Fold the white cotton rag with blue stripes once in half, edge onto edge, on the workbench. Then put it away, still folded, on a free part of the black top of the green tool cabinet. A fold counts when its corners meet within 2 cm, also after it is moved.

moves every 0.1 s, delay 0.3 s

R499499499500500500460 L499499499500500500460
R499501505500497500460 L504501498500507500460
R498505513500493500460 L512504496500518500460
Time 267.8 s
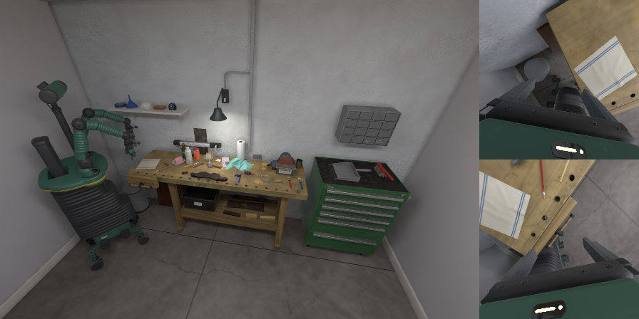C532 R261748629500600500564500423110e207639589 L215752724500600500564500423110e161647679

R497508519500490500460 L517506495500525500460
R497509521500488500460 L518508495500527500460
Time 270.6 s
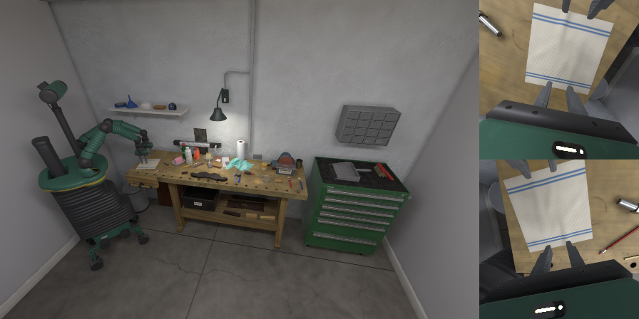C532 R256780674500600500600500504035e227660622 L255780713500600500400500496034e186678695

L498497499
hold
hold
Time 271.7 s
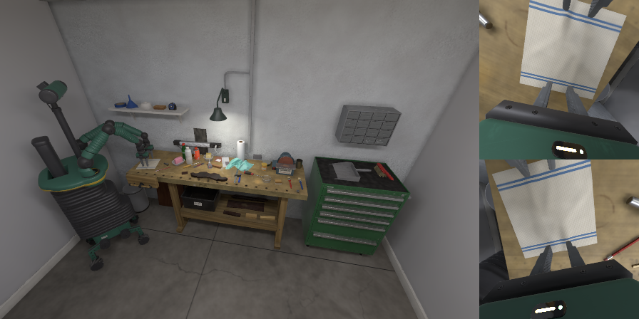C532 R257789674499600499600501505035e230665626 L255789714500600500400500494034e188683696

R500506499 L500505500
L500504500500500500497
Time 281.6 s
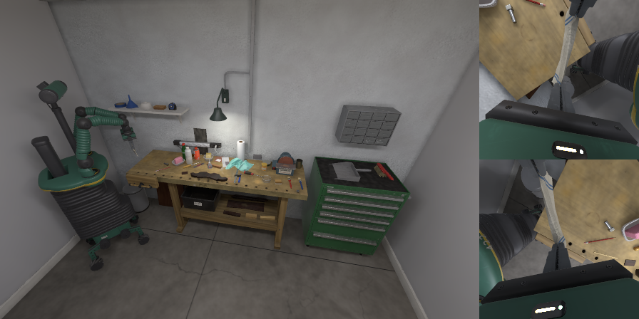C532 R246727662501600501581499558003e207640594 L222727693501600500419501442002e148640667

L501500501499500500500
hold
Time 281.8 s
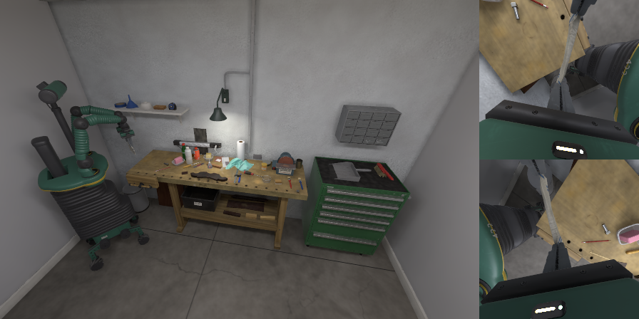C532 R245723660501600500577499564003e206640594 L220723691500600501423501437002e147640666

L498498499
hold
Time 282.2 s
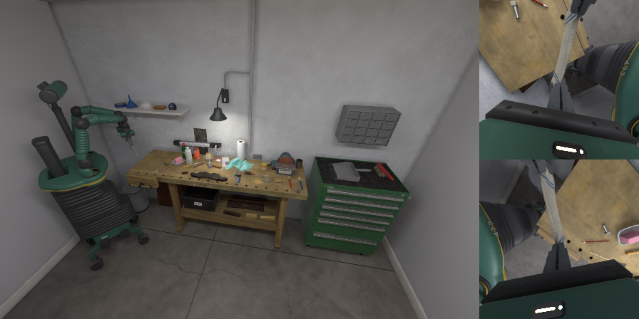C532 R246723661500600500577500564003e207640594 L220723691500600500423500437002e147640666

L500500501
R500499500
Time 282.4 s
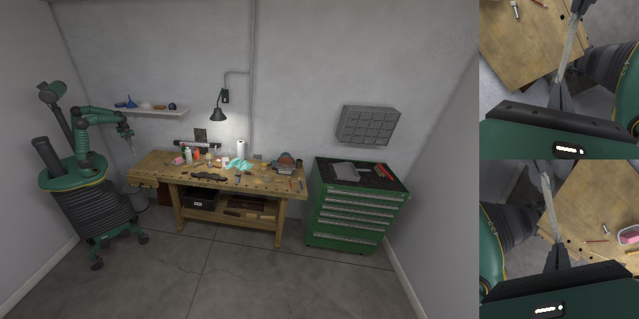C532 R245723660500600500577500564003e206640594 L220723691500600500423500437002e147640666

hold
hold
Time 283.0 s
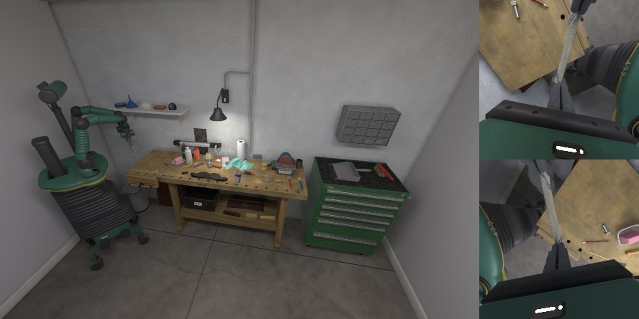C532 R246723661500600500577500564003e207640594 L220723691500600500423500437002e147640666

hold
hold
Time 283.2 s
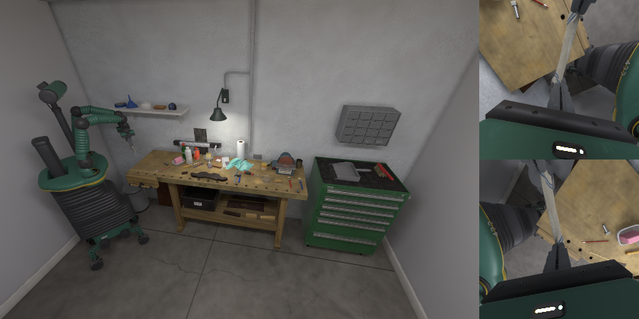C532 R246723661500600500577500564003e207640594 L220723691500600500423500437002e147640666

hold
hold
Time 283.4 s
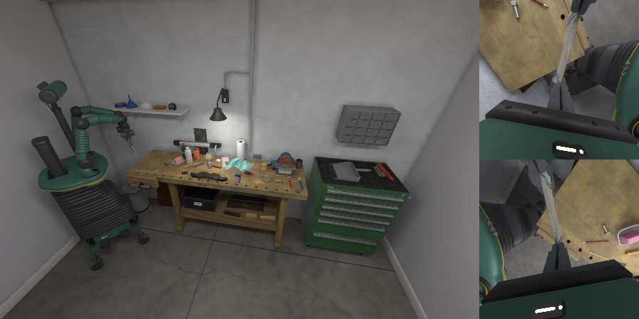C532 R246723661500600500577500564003e207640594 L220723691500600500423500437002e147640666

hold
hold
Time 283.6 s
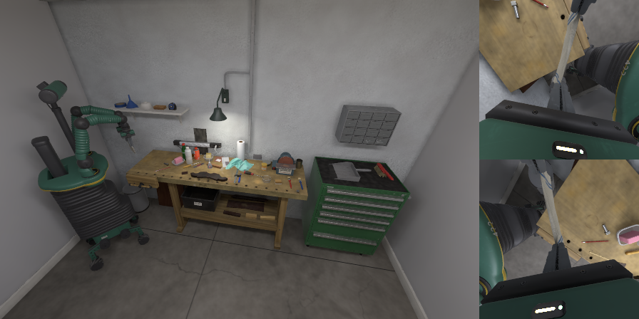C532 R246723661500600500577500564003e207640594 L220723691500600500423500437002e147640666

B500498501
B501494502
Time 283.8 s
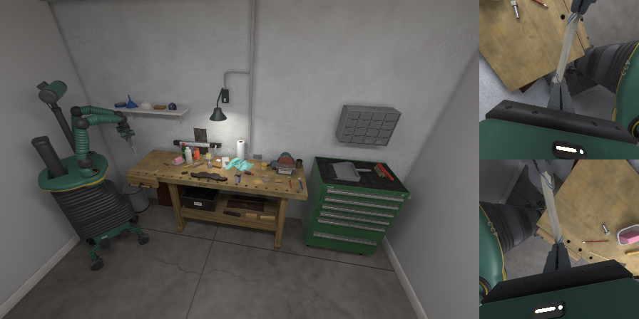C532 R246723661500600500577500564003e207640594 L220723691500600500423500437002e147640666

B502489504
R501499497 B502485505
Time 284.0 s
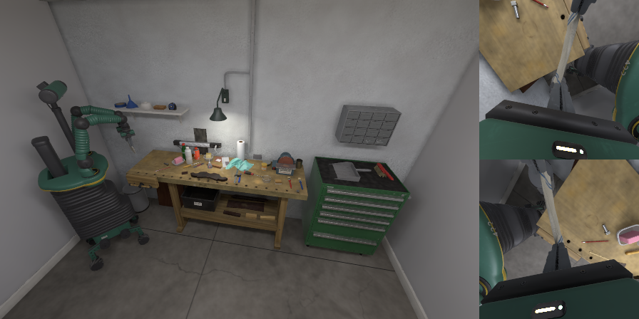C532 R246723661500600500577500564003e207640594 L220723691500600500423500437002e147640666

B503481506
L501498496 B503476508
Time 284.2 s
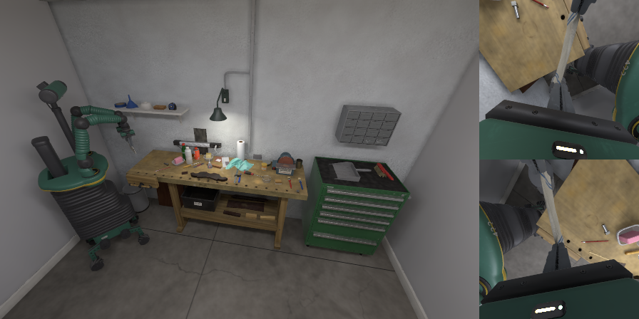C532 R247723660501600500577500564003e209640593 L221723691501600500423500436002e149640665

B504472510
B505469511
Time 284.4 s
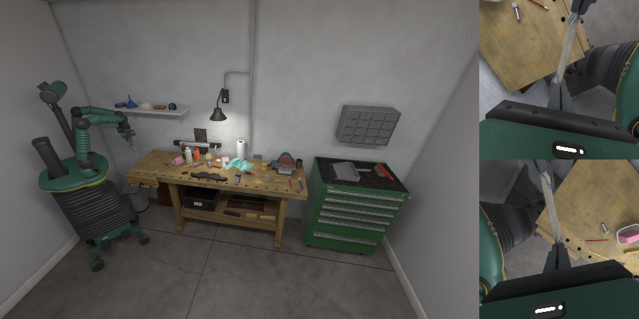C532 R248723659501600500576500565003e210640592 L223724689500600500423500436002e150640663

B506466512
B506462513
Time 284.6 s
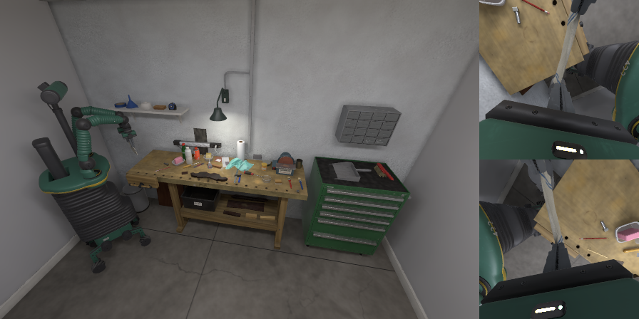C532 R253723655501600500575500566003e216640587 L227723685500600500425500434002e155640658

B506458514
B507455515
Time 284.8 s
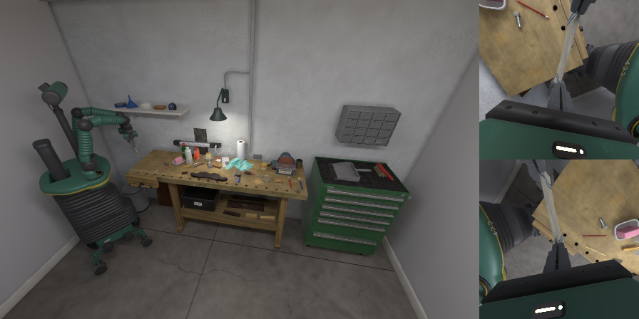C532 R258723652501600500574500567003e222640584 L231723682500600500426500433002e160640653

B507451517
B508448518
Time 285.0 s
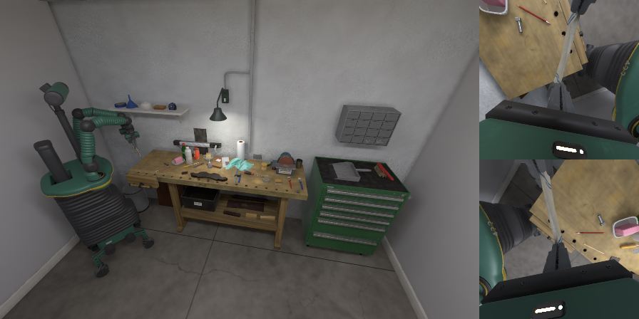C532 R264723649501600500573500569003e230640579 L236723678500600500427500431002e166640647

B509445519
B509443520
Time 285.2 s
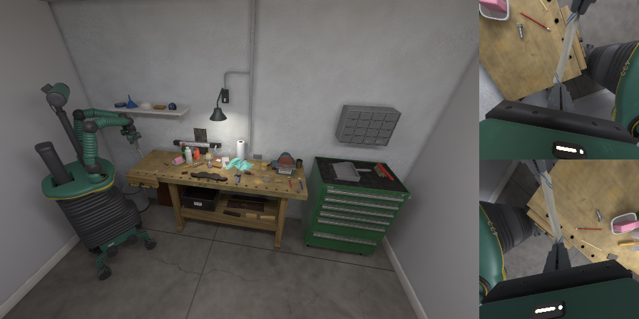C532 R269723645501600500571500570003e234640577 L240723674500600500428500430002e169640644

B509440521
B510437522
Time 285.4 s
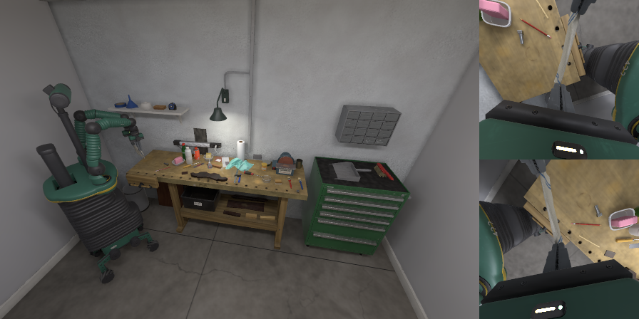C532 R278723639501600500569500573003e248640569 L249723667500600500431500428002e181640633

B511435522
B511434523
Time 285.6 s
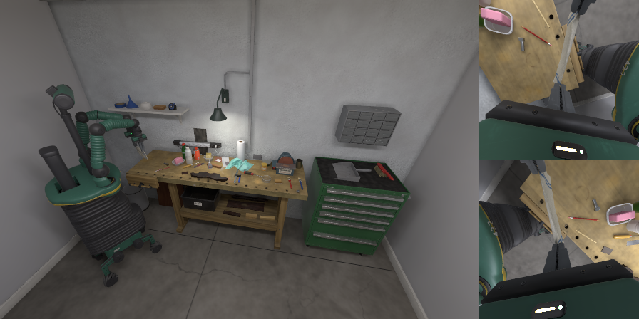C532 R287723635501600500566500575003e259640563 L257723661500600500433500425002e189640625

B511432524
B511430524
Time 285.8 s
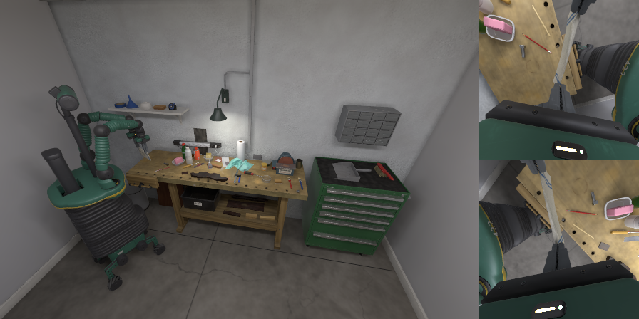C532 R294723631501600500564500577003e265640560 L264723657500600500435500424002e194640621

B512428524
B512427525
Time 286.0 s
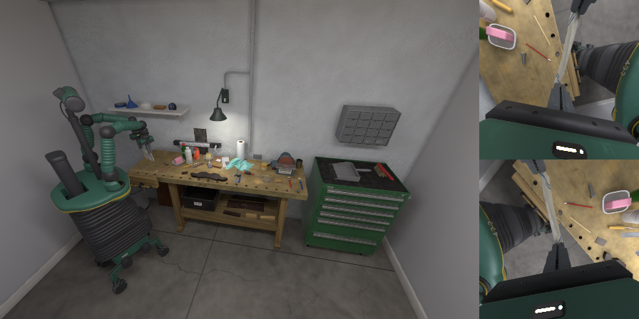C532 R307723625501600500561500579003e285640552 L276723649500600500439500421002e210640609

B512427526
B512427526
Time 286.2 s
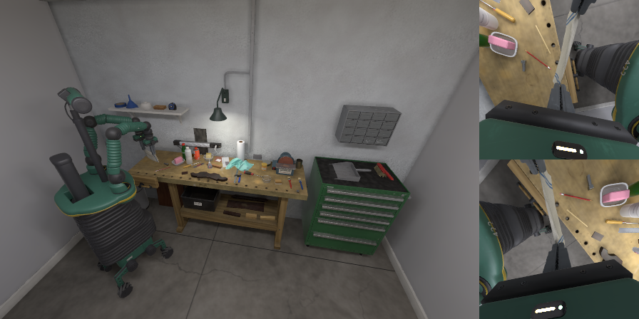C532 R318723621501600500558500582003e298640546 L286723644500600500442500419002e222640600

B512426525
B512425525
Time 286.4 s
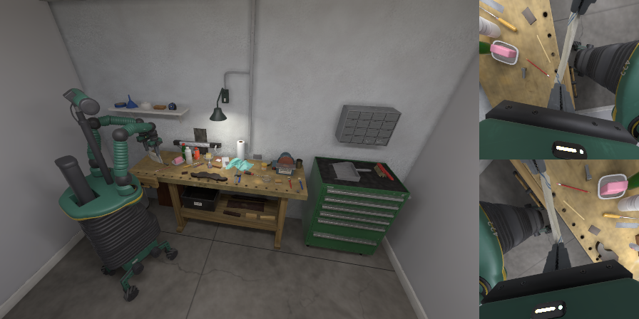C532 R327723617501600500555500583003e306640544 L294723639500600500444500417002e229640596

B513425526
B513426526
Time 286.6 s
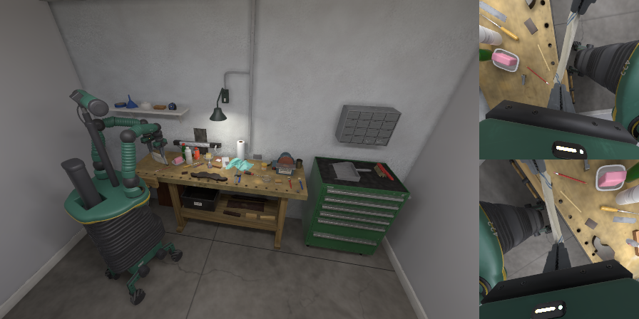C532 R342723612501600500551500586003e328640537 L308723633500600500448500414002e248640585

B512427525
B511428525
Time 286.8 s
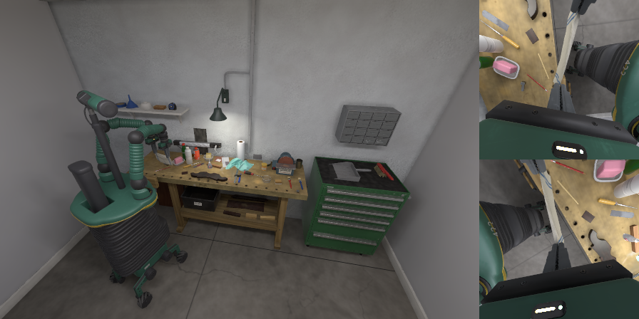C532 R354723609501600500548500588003e343640533 L319723628500600500452500412002e261640578

B512429525
B512430524
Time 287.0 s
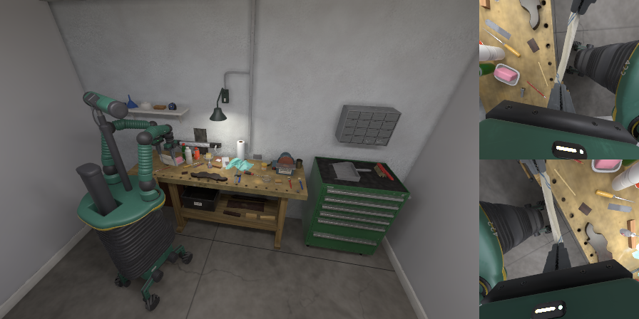C532 R367723606500600500544500590003e358640530 L331723624500600500455500411002e274640571

B511431524
B510433523
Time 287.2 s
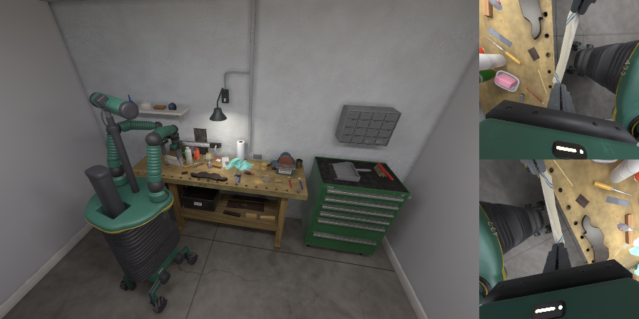C532 R375723604500600500542500591003e365640528 L339723621500600500458500409002e281640568

B511435522
B511437522
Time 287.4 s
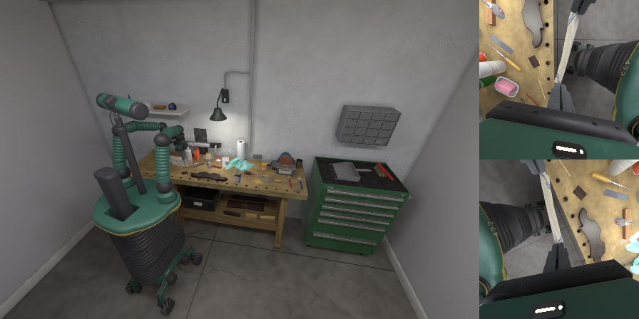C532 R387723602500600500539500592003e380640526 L350723618500600500461500408002e294640563

B510439521
B509442520
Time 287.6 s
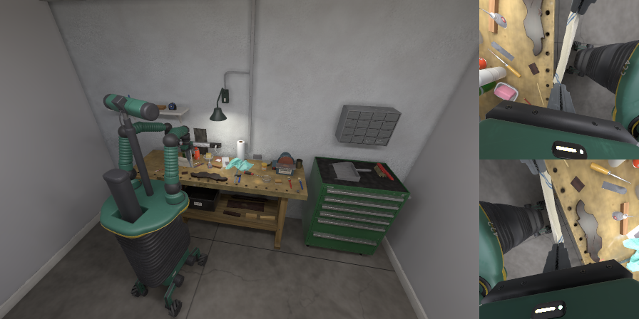C532 R398723601500600500535500594003e394640524 L361723615500600500464500407002e307640558

B509445519
B508448518
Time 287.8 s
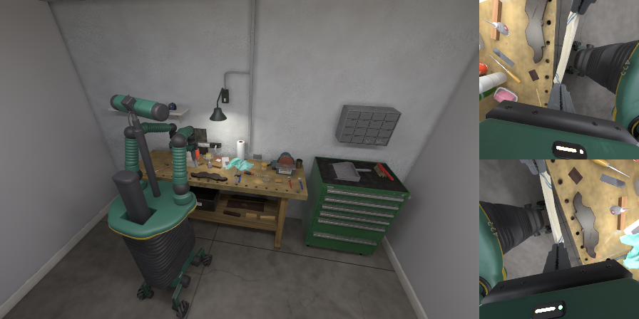C532 R411723600500600500531500595003e413640523 L373723612500600500468500405002e325640552

R498499499500500500500 B507451517
B507454516
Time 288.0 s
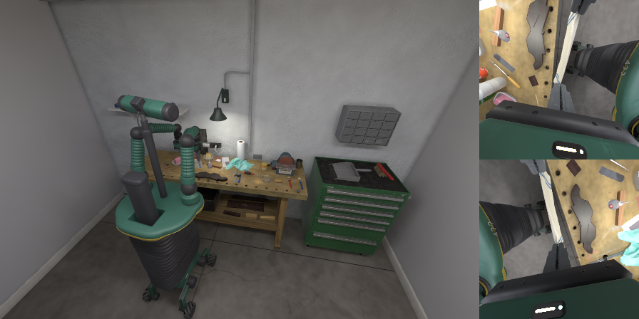C532 R419723599500600500529500596003e419640523 L380723611500600500470500405002e330640551

B507457515
R498498500 B506461514
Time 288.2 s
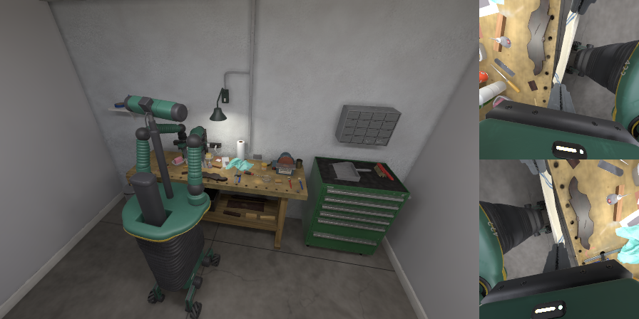C532 R427723599500600500527500596003e430640522 L389723610500600500473500404002e341640548

B505465512
B505468510
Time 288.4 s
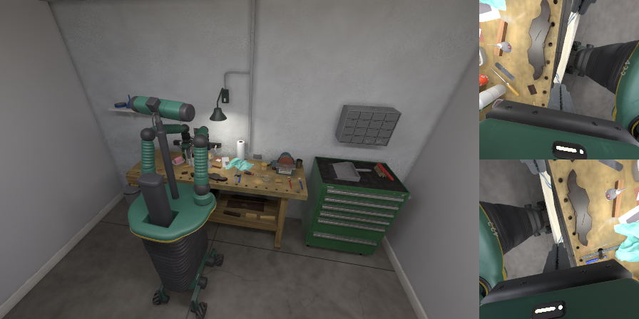C532 R437723599500600500524500597003e444640522 L398723608500600500476500403002e354640545

B504472509
B503476509
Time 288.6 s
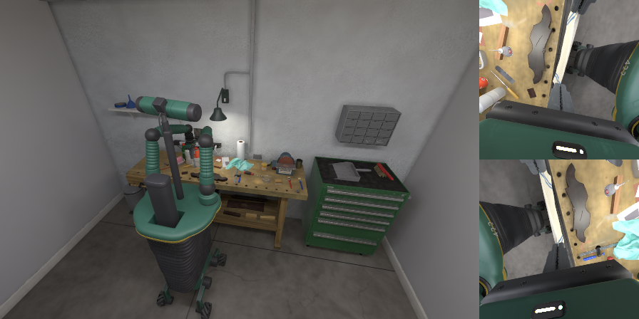C532 R441723599500600500522500597003e448640523 L402723608500600500477500403002e357640544

B503481507
B503485505
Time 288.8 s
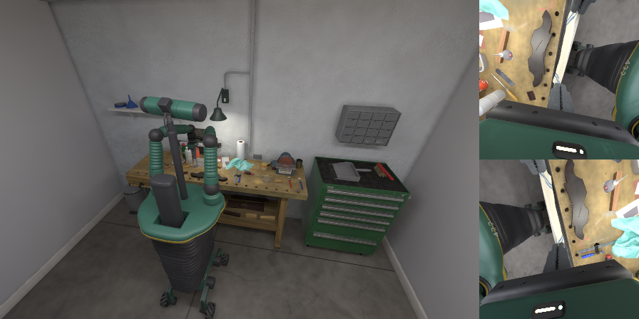C532 R446723599500600500521500598003e455640523 L407723607500600500479500402002e364640543

B502489504
B501493503
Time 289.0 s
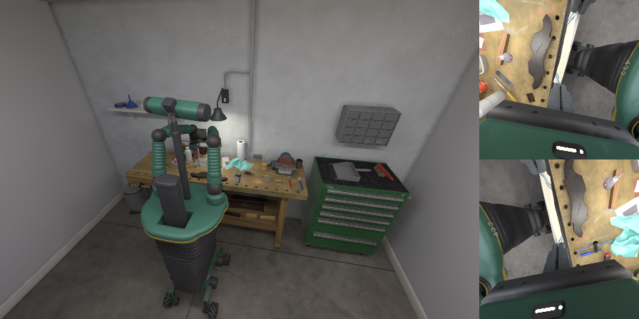C532 R451723599500600500520500598003e462640523 L412723607500600500480500402002e371640541

B500497501
hold
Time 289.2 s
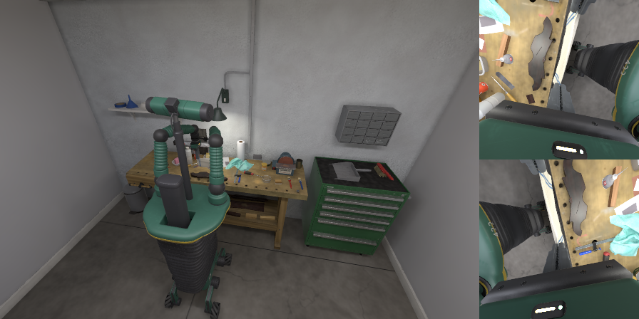C532 R453723600500600500519500598003e465640524 L413723607500600500481500402002e373640541

hold
hold
